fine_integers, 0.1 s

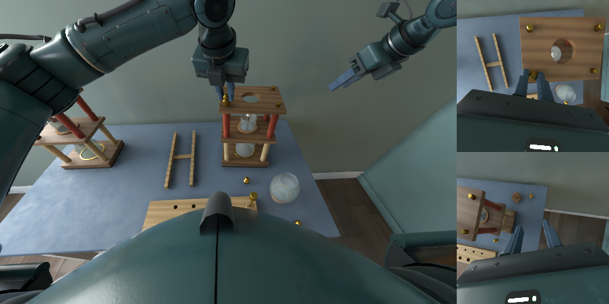R 518 -347 324, 47 18 -86, 35 -94 0, 40. L 490 -17 316, 33 -12 -94, -33 -94 0, 18. Base. Head -3 50. Camera 106 -4 533, 64 -3 -77, -5 -100 0
51829,-34681,32444,-28975,-5236,-7814,4025,49040,-1743,31566,29917,-5047,5392,1790,0,0,0,-506,8726

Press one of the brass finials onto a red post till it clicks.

51824,-34691,32445,-28975,-5235,-7813,4025,49033,-1736,31107,29921,-5052,5392,823,1,2,0,-504,8727
